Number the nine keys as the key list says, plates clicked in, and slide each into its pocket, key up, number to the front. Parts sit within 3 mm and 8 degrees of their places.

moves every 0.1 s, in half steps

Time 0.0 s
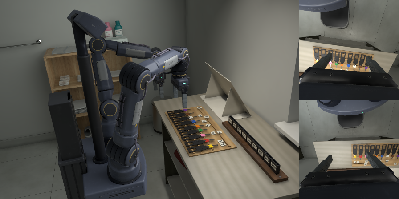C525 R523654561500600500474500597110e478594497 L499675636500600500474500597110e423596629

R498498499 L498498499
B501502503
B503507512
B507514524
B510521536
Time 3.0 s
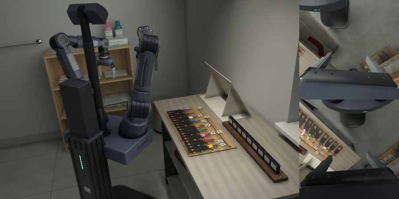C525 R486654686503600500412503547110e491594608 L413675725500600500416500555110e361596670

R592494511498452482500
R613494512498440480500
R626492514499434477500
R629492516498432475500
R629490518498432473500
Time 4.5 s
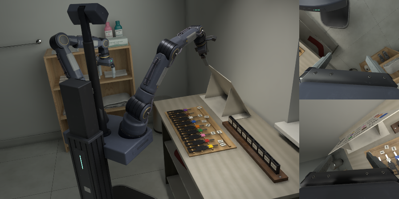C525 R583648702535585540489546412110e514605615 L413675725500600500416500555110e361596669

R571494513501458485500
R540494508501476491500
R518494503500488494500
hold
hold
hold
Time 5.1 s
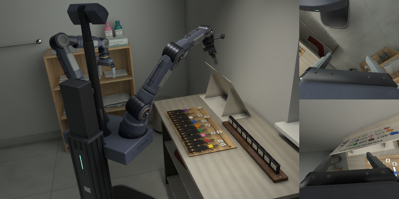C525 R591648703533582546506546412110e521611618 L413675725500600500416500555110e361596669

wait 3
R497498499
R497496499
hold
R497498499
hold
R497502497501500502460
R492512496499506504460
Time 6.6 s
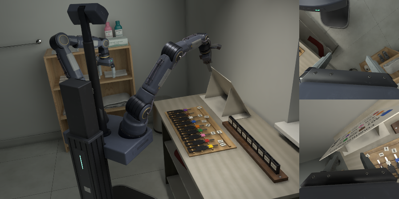C525 R585667702530590531476539411063e519611621 L413675725500600500416500555110e361596669

R457626489486552530472
R455624489486552530500
R453626490486554530500
R453620492488552529500
R458618492488550527500
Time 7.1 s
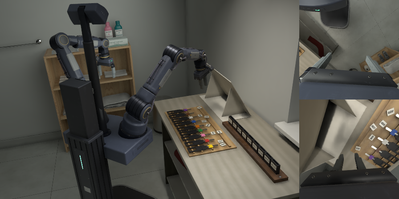C525 R573700700513599509429516432035e522619634 L413675725500600500416500555110e361596669

R462612493489542525500
R471610495492532519500
R482600495495520512500
R491574497
R495546497
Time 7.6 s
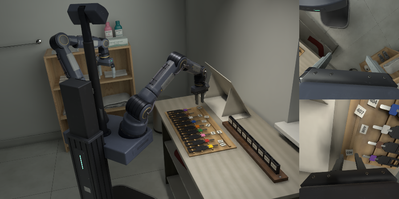C525 R567728699500600500413500451035e527631643 L413675725500600500416500555110e361596669

R499518498500500500500
hold
R500498500
hold
hold
hold
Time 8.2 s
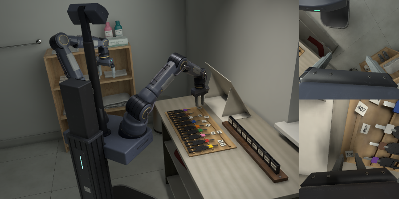C525 R567730699500600500413500451035e527632643 L413675725500600500416500555110e361596669

R497502499
R497508499
R497516499
R497520499
R497516499
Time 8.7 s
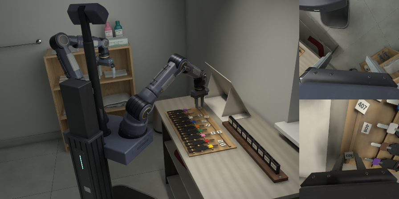C525 R566734699500600500413500451035e528634644 L413675725500600500416500555110e361596669

R499510498
R499504498
hold
hold
R499498498502500499465
hold
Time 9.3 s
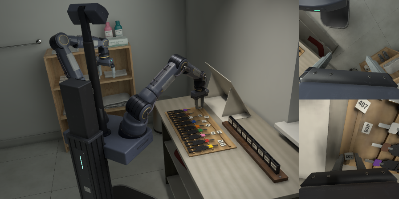C525 R566735699500600500413500451035e528634644 L413675725500600500416500555110e361596669

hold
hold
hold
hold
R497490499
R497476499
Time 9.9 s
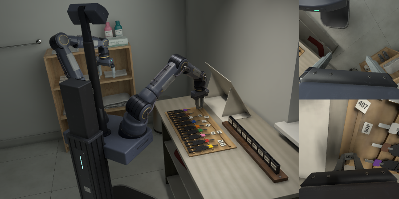C525 R566734699500600501413500451027e528634644 L413675725500600500416500555110e361596669

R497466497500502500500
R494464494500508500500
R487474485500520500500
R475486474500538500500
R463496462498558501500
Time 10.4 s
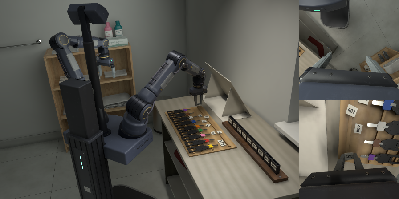C525 R564728696500600501406500465028e525627641 L413675725500600500416500555110e361596669

R451498451498576501500
R441498441500590500500e454448487
R438498436500598500500e448446487
R435498435500602500500e448452487
R438498436501600502500e450458487
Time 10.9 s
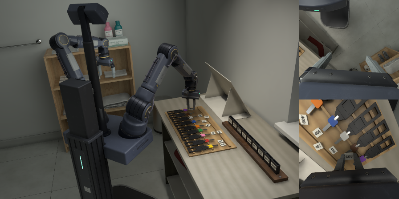C525 R549728681501600500410500544027e513614637 L413675725500600500416500555110e361596669

R438500436501598502500e450462489
R441500439500592500500e455468489
R447500446498584501500e457472491
R459500456498568501500
R471508469501546502500
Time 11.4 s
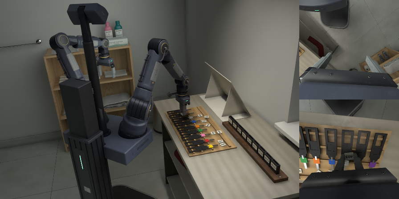C525 R535728668500600500463500593027e501606634 L413675725500600500416500555110e361596669

R484516482500524500500
R493520492500512500500
R497518497
R499510498
hold
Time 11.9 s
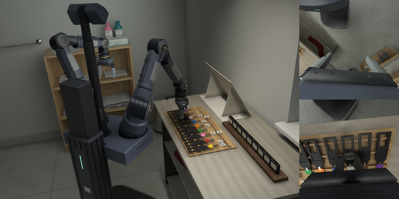C525 R532732664500600500480500598027e502607637 L413675725500600500416500555110e361596669

hold
hold
R500500500
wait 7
R501502497
R501506496
R501508496
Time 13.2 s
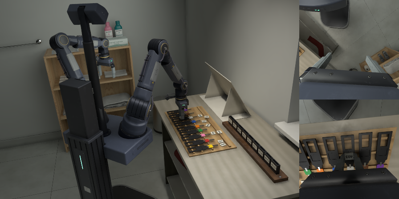C525 R533733664500600500480500598027e502607637 L413675725500600500416500555110e361596669

R499508498
hold
hold
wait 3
R497496499
R498492501
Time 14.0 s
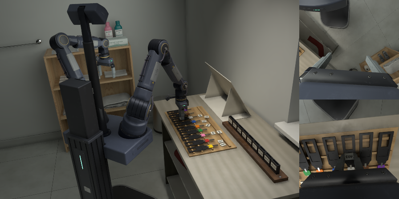C525 R533733664500600500480500598027e502608637 L413675725500600500416500555110e361596669

R498490501
hold
R498500501
R498504501
R500506500
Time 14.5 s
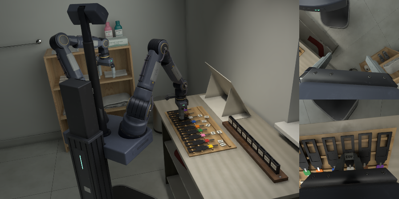C525 R532733665500600500480500598027e502608637 L413675725500600500416500555110e361596669

R499508498
hold
hold
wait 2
R499508498
R499516498
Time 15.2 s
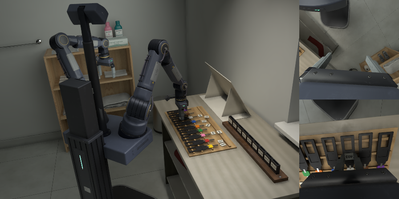C525 R532734665500600500480500598027e503608638 L413675725500600500416500555110e361596669

R499524498
R499532498
hold
R499526498
R499514498
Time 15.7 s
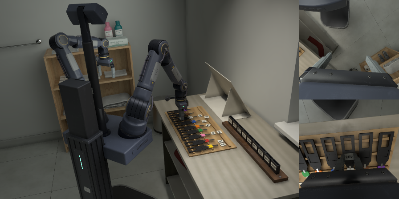C525 R532735665500600500480500598027e503609639 L412675725500600500416500555110e361596670

R499502498
R499500498
R499498496
hold
hold
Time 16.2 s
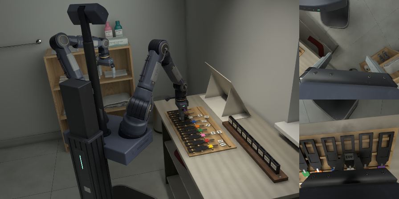C525 R532735665500600500480500598027e503608638 L413675725500600500416500555110e361597669

hold
hold
R499498498500500500510
R499500498500500500508
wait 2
R499498498
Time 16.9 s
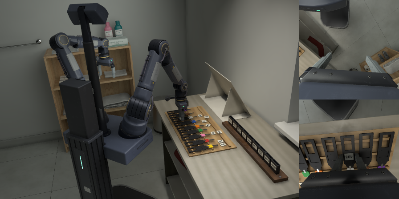C525 R532735664500600500480500598035e503608638 L413675725500600500416500555110e361596669

hold
R499492498
R499478498
R509468501500502500500
R523466507
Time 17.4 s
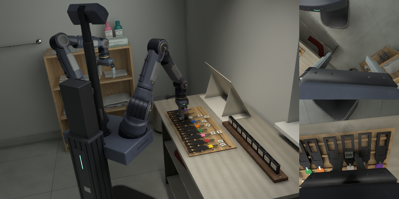C525 R533731665500600500480500598035e501606636 L413675725500600500416500555110e361596669

R549476514500502500500
R579488523500504500500
R598498530500506500500
R603502532500506500500
R591506528502506499500
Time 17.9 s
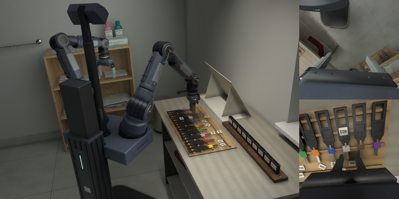C525 R551728670500600500484500599035e510613639 L413675725500600500416500555110e361596669

R567514519
R541518510
R516518505
R503512501499502498500
hold
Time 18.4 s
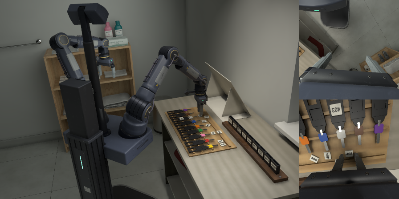C525 R564732674500600500486500599035e516620643 L413675725500600500416500555110e361596669

R497500499500500500500
R499498498
hold
hold
R497502499
